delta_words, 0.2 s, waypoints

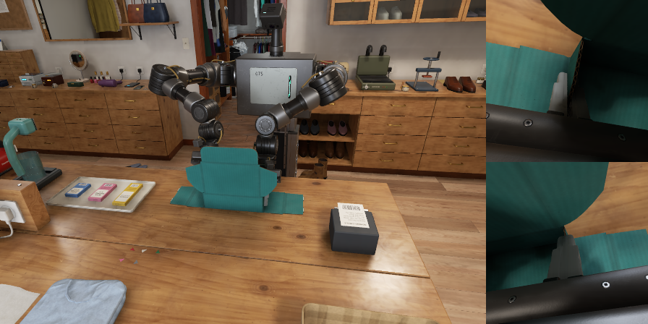R -157 558 906, -11 73 -67, -99 0 16, 0. L 54 620 876, -9 87 -49, -98 0 18, 3. Base. Camera 638, -2 46 89, 100 3 0

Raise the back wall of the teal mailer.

R left 1 down 9 near 3 tipaway 1 L left 1 down 10 near 2 tipnear 1 close 3 B500500500
